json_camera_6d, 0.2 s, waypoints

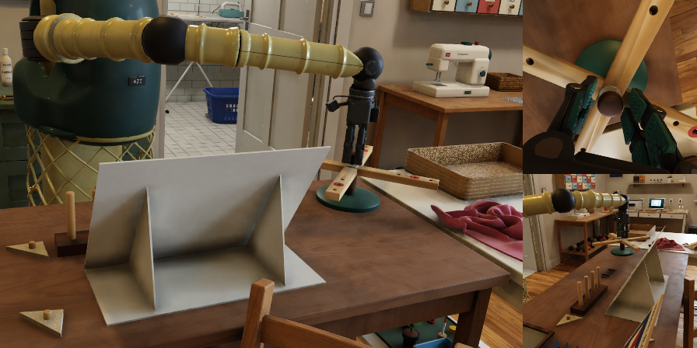R 238 -52 1512, -8 94 33, 21 -31 93, 45. Camera 567, 8 -94 -33
{"arm": {"position": [0.238, -0.052, 1.512], "rotation": [-0.975, -0.142, 0.168, 0.206, -0.312, 0.927], "gripper": 0.045}}

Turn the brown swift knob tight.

{"arm": {"position": [0.239, -0.051, 1.513], "rotation": [-0.995, -0.097, 0.038, 0.068, -0.329, 0.942], "gripper": 0.045}}
